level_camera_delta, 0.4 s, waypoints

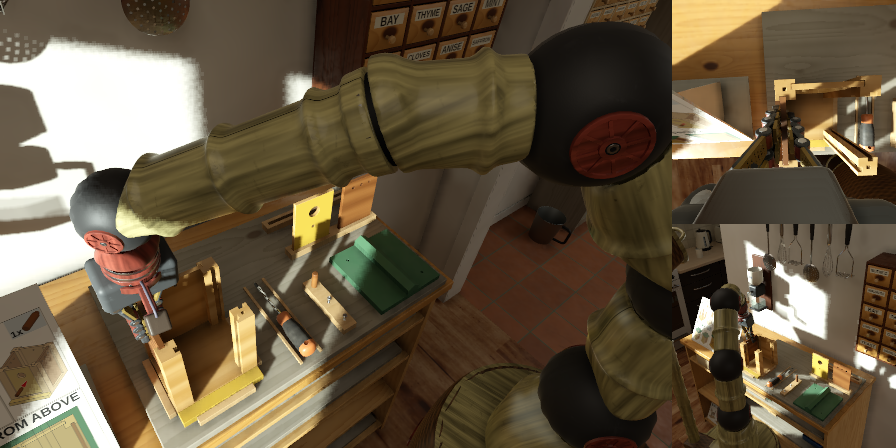R -227 568 377, -14 97 19, 79 0 61, 7. Base. Camera 739, 7 67 74, 100 -10 0

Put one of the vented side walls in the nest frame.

R500505500500500499493 B500500500
